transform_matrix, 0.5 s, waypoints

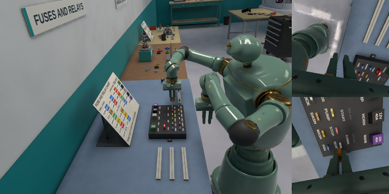R 474 -190 101, -1 -1 -100, 98 -17 0, 8. L 369 150 152, 1 -1 -100, 99 -17 1, 15. Base. Camera 678 962 765, -3 -88 -48, -99 8 -8
right matrix: 0.173 0.985 -0.006 0.474 0.985 -0.173 -0.009 -0.190 -0.010 -0.005 -1.000 0.101; gripper: 0.008
left matrix: 0.171 0.985 0.008 0.369 0.985 -0.171 -0.007 0.150 -0.006 0.009 -1.000 0.152; gripper: 0.015
base: 0.000 0.000 0.000

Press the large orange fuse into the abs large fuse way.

right matrix: 0.167 0.986 0.003 0.530 0.986 -0.167 0.003 -0.076 0.004 0.002 -1.000 0.101; gripper: 0.000
left matrix: 0.170 0.985 -0.002 0.369 0.985 -0.170 -0.014 0.150 -0.015 0.000 -1.000 0.152
